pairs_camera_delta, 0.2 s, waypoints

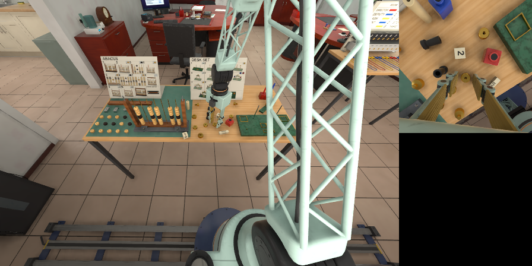R 104 -74 894, 0 62 79, 72 55 -43, 48. Base. Camera 1447, 0 -62 -79

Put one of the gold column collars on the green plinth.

position x=+0 y=+2 z=+2 rotation rx=+0.2 ry=+0.0 rz=+0.0 | base forward=+0 left=+0 turn_left=+0.0
